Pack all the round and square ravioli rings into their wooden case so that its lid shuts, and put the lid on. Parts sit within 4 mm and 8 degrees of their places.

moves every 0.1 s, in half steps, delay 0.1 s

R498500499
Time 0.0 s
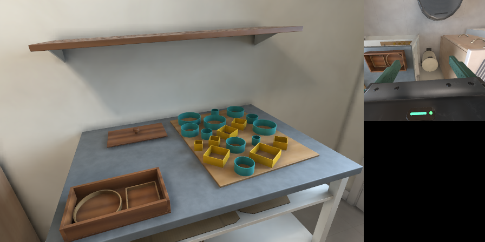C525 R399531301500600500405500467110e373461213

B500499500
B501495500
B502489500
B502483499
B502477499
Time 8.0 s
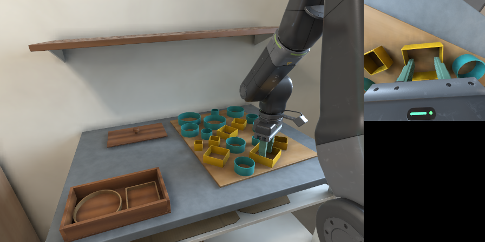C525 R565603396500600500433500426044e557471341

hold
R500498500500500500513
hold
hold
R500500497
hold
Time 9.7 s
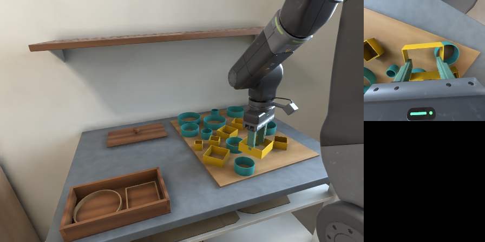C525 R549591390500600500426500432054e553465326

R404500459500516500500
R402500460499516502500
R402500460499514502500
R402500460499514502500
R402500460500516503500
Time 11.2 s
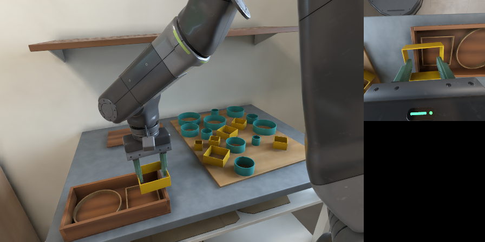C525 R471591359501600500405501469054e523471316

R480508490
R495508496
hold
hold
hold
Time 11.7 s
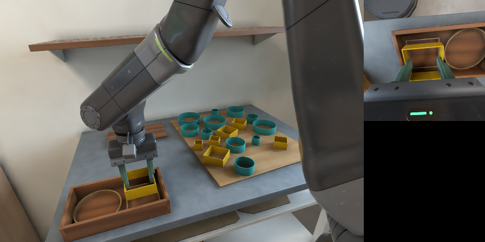C525 R466593357500600500404500471054e520472315

hold
hold
R504498501
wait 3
R502508501
R502516501
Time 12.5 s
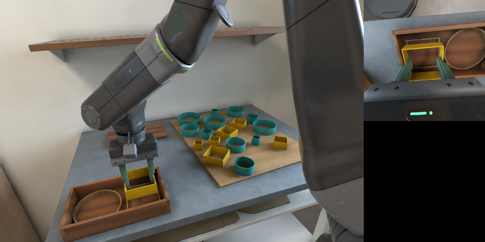C525 R466594357500600500404500471054e520472316

R503520500
R503520500
R503520500
R503518500
R503514500
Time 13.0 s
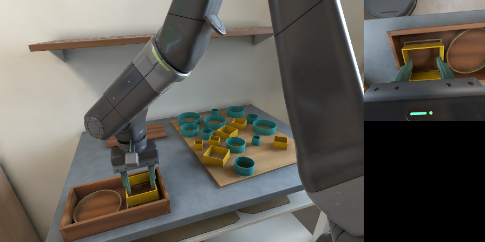C525 R466599357500600500404500471054e517474317

R503512500
R503510500
R503510500
R503512500
R503510500
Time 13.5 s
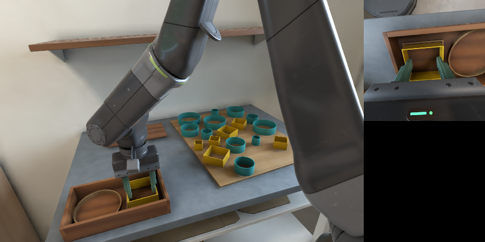C525 R466603357500600500404500471054e514475318

R501506498
hold
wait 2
R502500501500500500490
R502500501500500500490
R503500500500500500490
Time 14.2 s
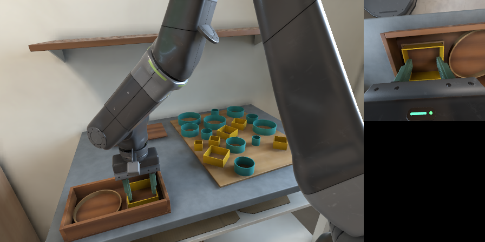C525 R466604357500600500404500471054e514476319

hold
hold
R503498500500500500491
hold
hold
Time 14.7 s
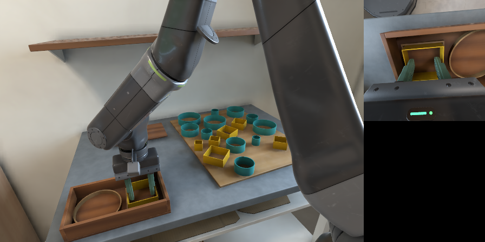C525 R466604357500600500404500471044e514476319

hold
hold
R502490501
R502474501
R506460502500498500500
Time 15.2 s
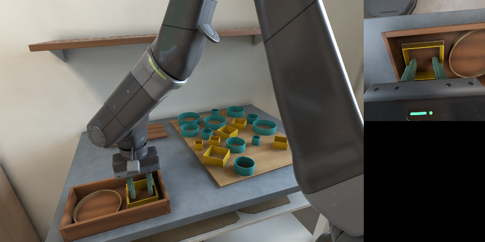C525 R466601358500600500404500471035e515475318

R515452506500496500500
R533458522500488500500
R558478540500478500500
R578494553500472500500
R588498560500468500500
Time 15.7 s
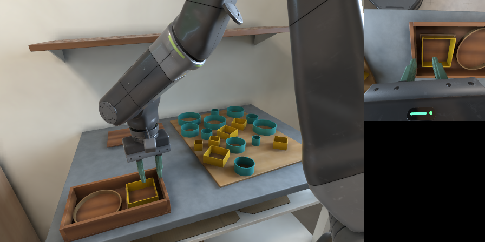C525 R478594365500600500410500457035e525470319

R593500563500466500500
R594500564500464500500
R594498564501464498500
R594498564501466498500
R594500564501466498500
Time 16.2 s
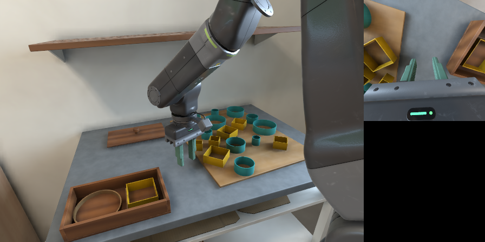C525 R503593383500600499428499430035e535469326

R594500564501464498500
R585500560501468498500
R570502549501474498500
R548506533501482498500
R524510515
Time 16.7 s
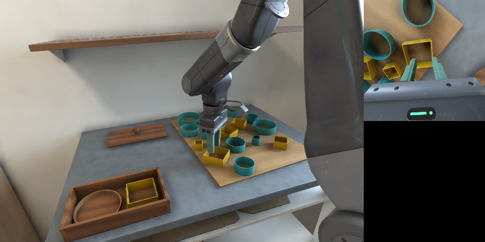C525 R523594397500600499449499414035e542470334

R508510503502496501500
hold
R501500498501500498500
hold
hold
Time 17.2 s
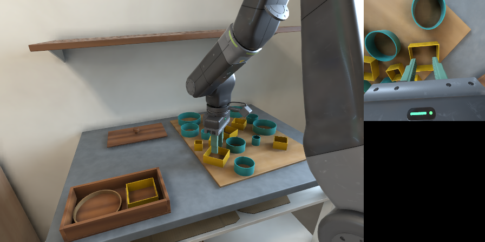C525 R524596397500600500451500413035e541470335

R501508498
R501518498
R500524500
R500526500
R501524498
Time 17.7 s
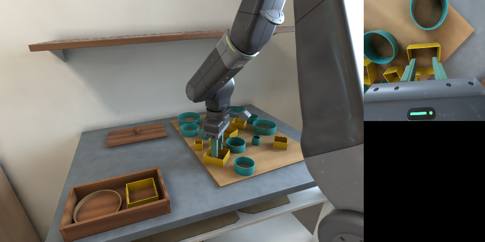C525 R524601397500600500450500413035e539472338

R501518498
R501510498
hold
hold
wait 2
R500498497
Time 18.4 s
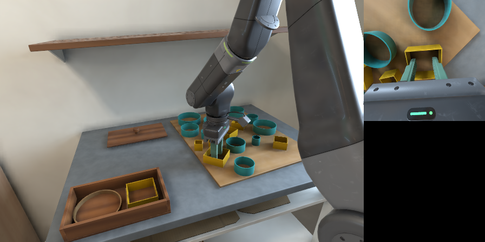C525 R524603397500600500450500413035e538473340

hold
hold
hold
R501500498500500500514
hold
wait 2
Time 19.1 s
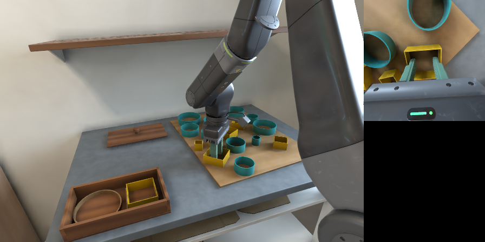C525 R524604397501600500450500413047e538473340

R501490498
R501478498
R500462497
R498446496500502500500
R487448488500506500500
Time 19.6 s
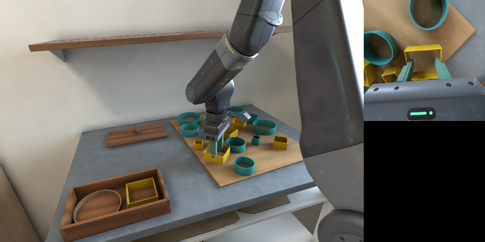C525 R524598397501600500450500413046e541470335

R468466476500512500500
R447486461500520500500
R431496449500526500500
R421498442499530502500
R417498441499532502500
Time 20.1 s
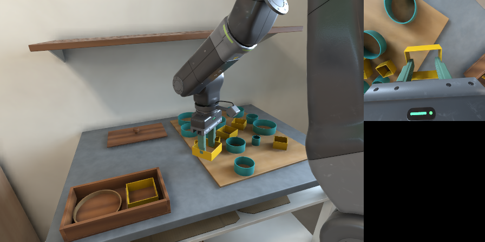C525 R510592388501600500436501423046e538468327

R415498440500532500500
R415500440502532501500
R416500438500532503500
R418498440499532502500
R417498441499532502500
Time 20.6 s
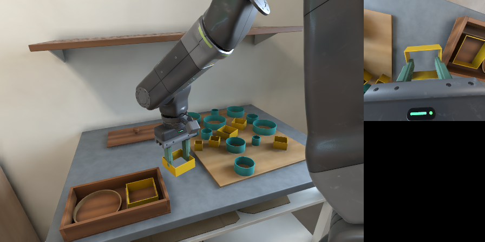C525 R487591372501600501416501446046e529469320

R417500441499532502500
R425500447499528502500
R442500457499524502500
R464504471499516502500
R482508487
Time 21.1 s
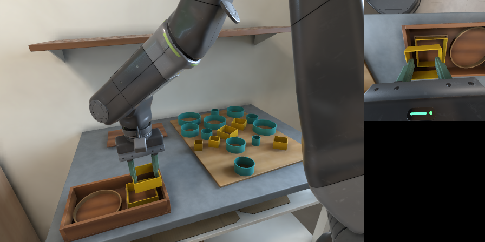C525 R468592358501600500405501470046e521471316

R495506496500502500500
hold
R501500498
hold
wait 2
R503504500
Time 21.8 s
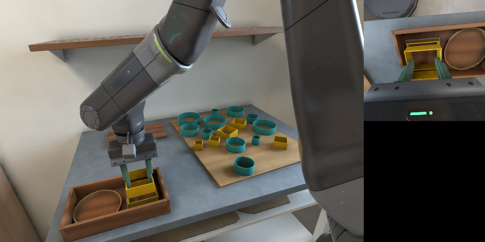C525 R466593357501600500404501471046e520472316

R503508500
R503510500
R503512500
R503510500
R503510500
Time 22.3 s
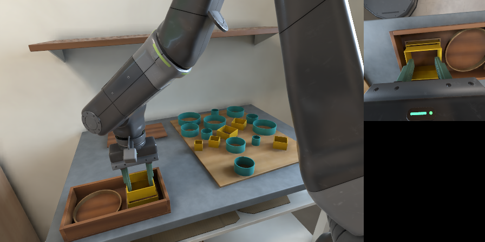C525 R466596357501600500404501471046e518473317

R503512500
R503518500
R503522500
R503524500
R503520500
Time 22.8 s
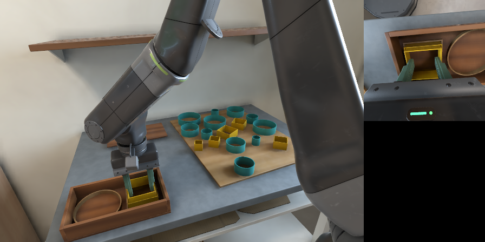C525 R466602357501600500404501471046e515475318

R503516500
R501510498
hold
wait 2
R503498500500500500490
R503498500500500500490
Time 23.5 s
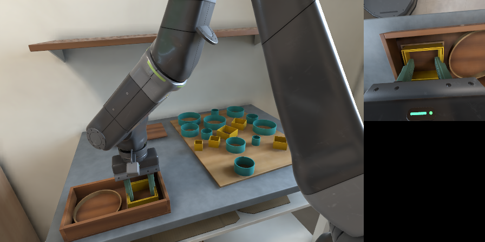C525 R466604357501600500404501471046e513476319

R502498501502500501490
R502500501502500501491
hold
R503498500
hold
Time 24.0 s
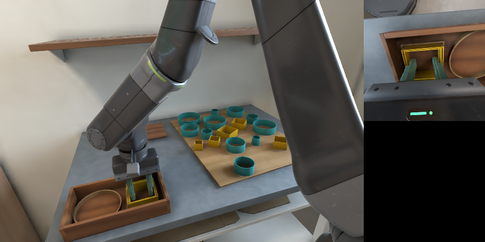C525 R466604357500600500404500471036e514476319

hold
hold
hold
R503492500
R503478500
R503462502
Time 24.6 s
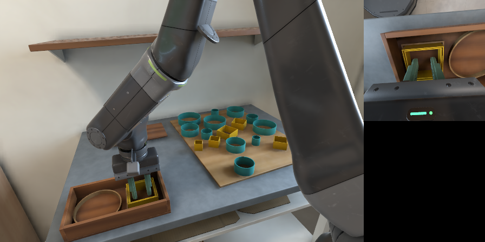C525 R466602357500600500404500471027e515475318

R508450506499498502500
R523456519500496500500
R540476540500492500500
R555492558498490499500
R567498571498488499500
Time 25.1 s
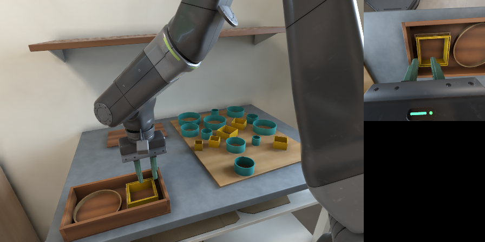C525 R474594365500600500406500466027e523472319

R573498576500488500500
R575498577502486501500
R575498577503486500500
R575498577501486498500
R573500576500486500500
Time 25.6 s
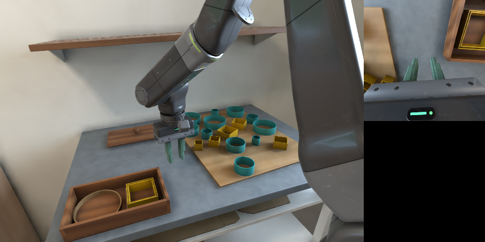C525 R494594386500600500411500454027e530472329

R572500578500488500500
R572498578501488498500
R573498576501486498500
R573498576501486498500
R573500576503488500500
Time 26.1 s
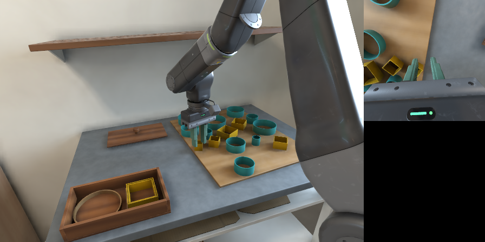C525 R513593407500600499418500443027e536475341

R573500576503488500500
R573498576500486500500
R573498576500486500500
R571500575501488498500
R563500566501488498500
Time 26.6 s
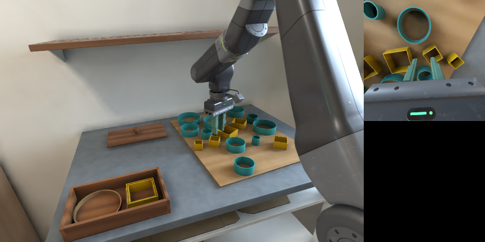C525 R533594429500600500425500434027e543480355

R551502552501490498500
R534506535
R517510515500498500500
R505510504
hold
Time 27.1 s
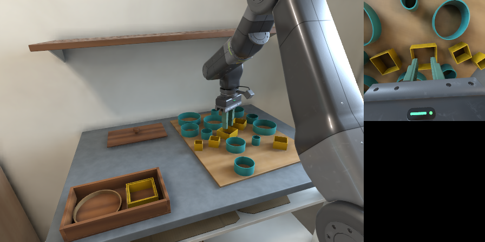C525 R541596437500600499429499430027e546484361

hold
hold
R500498497
hold
R498498496
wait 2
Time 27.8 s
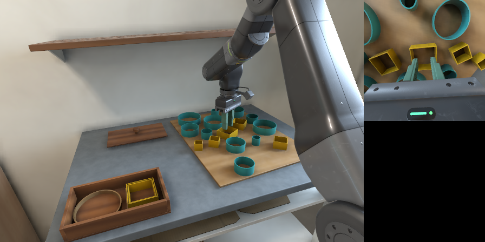C525 R541596437500600499428500430027e546484361

hold
R501506498
R501516498
R501524498
R501526498
R501524498
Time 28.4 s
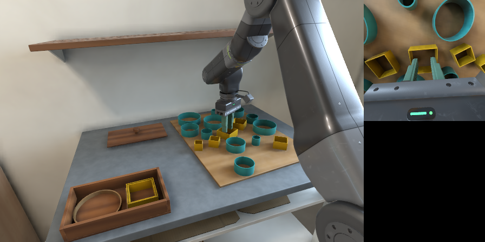C525 R541601437500600499428500430027e545486363

R501518498
hold
R501502498
hold
hold
R500498497502500501514
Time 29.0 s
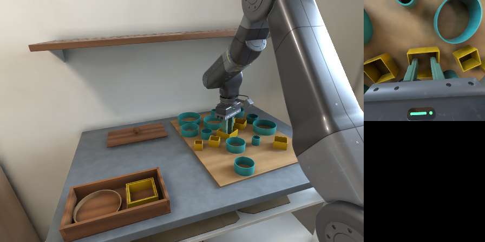C525 R541603437500600499428500430027e545487365

hold
hold
hold
R500496500
R500484500
R500468497
